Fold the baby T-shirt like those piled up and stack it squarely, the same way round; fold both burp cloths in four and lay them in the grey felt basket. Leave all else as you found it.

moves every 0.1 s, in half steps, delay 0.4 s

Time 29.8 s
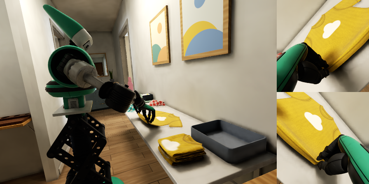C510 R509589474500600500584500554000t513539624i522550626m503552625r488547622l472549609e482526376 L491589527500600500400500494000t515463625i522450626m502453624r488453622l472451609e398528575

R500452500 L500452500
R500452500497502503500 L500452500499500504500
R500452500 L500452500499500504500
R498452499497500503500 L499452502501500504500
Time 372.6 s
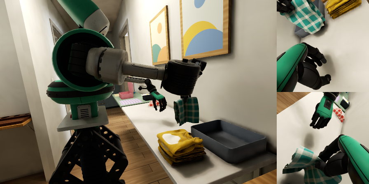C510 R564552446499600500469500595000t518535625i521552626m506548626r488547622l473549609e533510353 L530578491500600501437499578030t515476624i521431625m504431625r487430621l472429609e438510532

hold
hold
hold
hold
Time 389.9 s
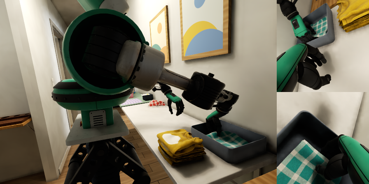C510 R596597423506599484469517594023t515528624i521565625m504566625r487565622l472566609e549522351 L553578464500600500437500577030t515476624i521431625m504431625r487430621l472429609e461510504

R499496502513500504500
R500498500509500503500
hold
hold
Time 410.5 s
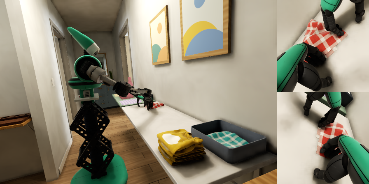C510 R513600580501600501511499599042t515519624i521577626m504575625r487575622l472577609e470533487 L497601613500600500400501507042t515481624i521423626m503426625r487424621l472423609e402529656

R498506461497498501500 L487506500i499503500
R498506463497498501500i500497499 L487504500
R495506465i500498500 L487506502
R496506463499496502500 L487506502
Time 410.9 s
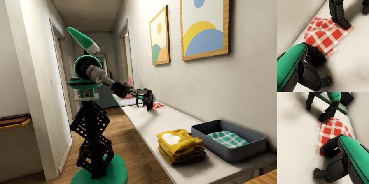C510 R513600573500600501509499600042t515519624i521577626m504575625r487575622l472577609e469533481 L495601613500600500400500507042t515481624i522425625m504425625r487424621l472423609e400529657

R498506463 L487506500
R498506463497498501500 L487506500
R498506463498498499500i500499500 L487506502
R496506463498496499500 L487506502
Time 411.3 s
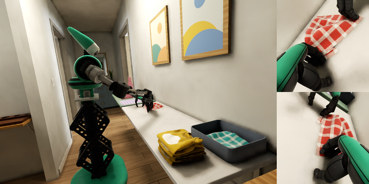C510 R512601566500600501508499600040t515519624i521574625m504575625r487575622l472577609e467533475 L492601613500600500400500507041t515481624i521426625m504425625r487424621l472423609e398529658

R496506463 L485506499
R498506463497498501500 L485506499i501501500
R498506463497498501500i500499500 L487506502
R496506467 L489506503
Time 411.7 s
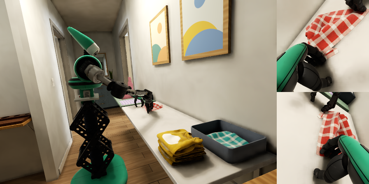C510 R512601558500600501506499600040t515519624i521574625m504575625r487575622l472577609e466532469 L490601613500600500400500507041t515481624i521426625m504425625r487424621l472423609e396529659

R498506474497498501500i500500501 L489506501i500501500
R499506483
hold
Ri500498499
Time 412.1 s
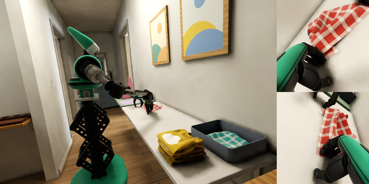C510 R511601551500600501505499600040t515519624i521574625m504575625r487575622l472577609e464531463 L488601613500600500400501507041t515481624i521426625m504425625r487424621l472423609e395528659

hold
hold
R499506497 Li499500500
hold
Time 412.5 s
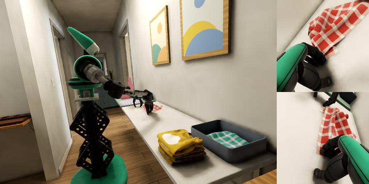C510 R511600548500600501504499600041t515519624i521575626m504575625r487575622l472577609e463530461 L487601613500600499400500507041t515481624i521426625m504425625r487424621l472423609e394528660

R499506496 L497506501501502503500
R500506494498496499500 L497506503501506503500
R501506492 L496506505501512503500
R501506490499496502500 L498506506500518500500
R502506488499494502500 L498506506500520500500
R504506487497494501500 L496506505501522503500
R504506487497494501500 L496506507501522503500
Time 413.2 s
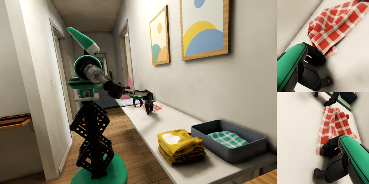C510 R511601548501600501502499600041t515519624i521575625m504575625r487575622l472577609e463530461 L487601613500600500400500510042t515481624i521425625m504425625r487424621l472423609e394528660

R504506489498494499500 L497506508499522502500i501502500
R502506488498494499500m500501501 L498506506499522502500
R503506486497494501500i499499501 L496506505501522503500
R503506486497494501500 L496506507501522503500
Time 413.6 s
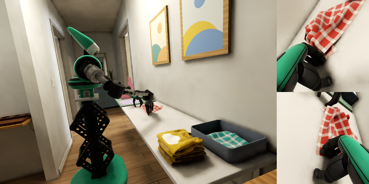C510 R512601546500600501499499600041t515519624i521575625m504575625r487575622l472577609e463530460 L486601614500600500403500525042t515481624i520425625m504425625r487424621l472423609e394525661

R503506486497494501500 L497506508501522503500
R504506487498494499500i500498500 L498506506501522503500
R504506487498494499500m500499500 L498506506502522501500
R503506486497494501500i501498499 L496506507500524500500
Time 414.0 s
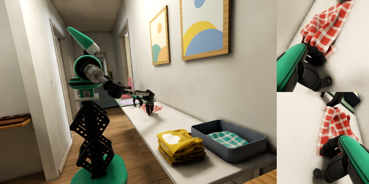C510 R512600543500600501494499600041t515519624i521575626m504575625r487575622l472577609e463530460 L486601615500600500409500541041t515481624i521425625m504425625r487424621l472423609e395522663

R503506486497494501500 L496506507501522503500
R504506489498494499500 L497506508501522503500
R504506489498492499500 L498506506501522503500
R504504489 L498506506501520503500
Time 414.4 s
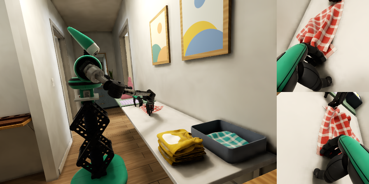C510 R513600541500600501490499599041t515519624i520575626m504575626r487575622l472577609e463529460 L486601616501600500417501555041t515481624i521425625m504425625r487424621l472423609e396520663

R503506491499496502500 L497506503501516503500
R503506492 L497506503499510502500
Ri500500501
Ri500501500 L497506501502502501500
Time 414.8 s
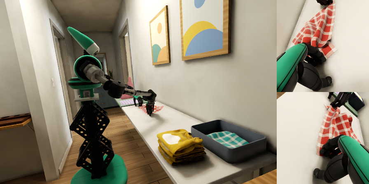C510 R514601539500600501485500599040t515519624i521574625m504575625r487575622l472577609e463529460 L486601617500600500427500568041t515481624i521425625m504425625r487424621l472423609e398520663

hold
hold
L497506501501504503500
R499506497498498499500m500501500 L499506502501510503500i500501501
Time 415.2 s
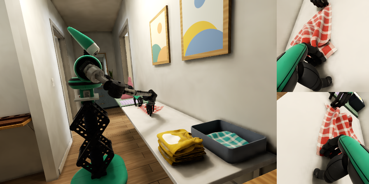C510 R514601538500600501484499599040t515519624i521574626m504575625r487575622l472577609e463529460 L486601618500600499431501572041t515481624i521425625m504425625r487424621l472423609e398520662

R499506497498496499500 L504506501501516503500
R499506497497494501500 L505506504501524503500
R501506498497494501500 L505508504502528501500
R501506498497494501500 L505508504502530501500i499500500
